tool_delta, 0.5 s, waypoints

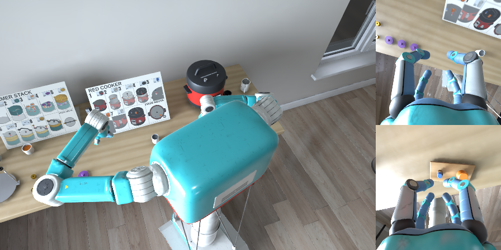R 87 1257 904, -2 100 1, 74 2 -68, 29, tips 0 -21 123, 21 0 123, 0 22 123, -21 0 123. L -402 1035 717, -24 91 34, 20 -29 93, 48, tips 0 31 123, 30 0 123, 0 -31 123, -31 0 123. Base. Camera 1356, -1 80 59, 100 1 0

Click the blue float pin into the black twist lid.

R507498557499500500501t500500500i500500500m500500500r500500500 L500500500500500500501t500500500i500500500m500500500r499500501 B500500500
